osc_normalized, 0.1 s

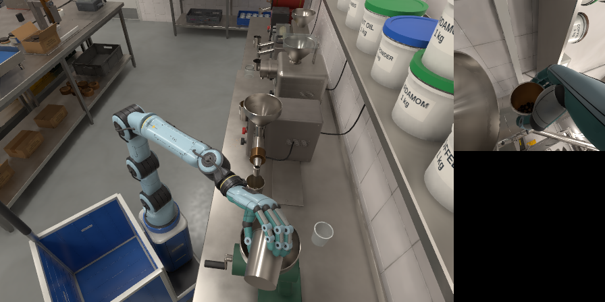R 309 -677 466, -41 -75 -52, 45 -66 60, 70, tips 18 11 148, 25 98 149, 5 101 149, -14 95 144, -33 95 130. Camera 59 -835 1084, 43 55 -71, 79 -61 0

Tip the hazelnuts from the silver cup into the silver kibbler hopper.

[0.014, 0.009, -0.003, -0.016, 0.107, 0.003, 0.03, 0.000, 0.000, 0.000, 0.000, 0.000, 0.000, 0.000, 0.000, 0.000, 0.000, 0.000, 0.000, 0.000, 0.000, 0.000]
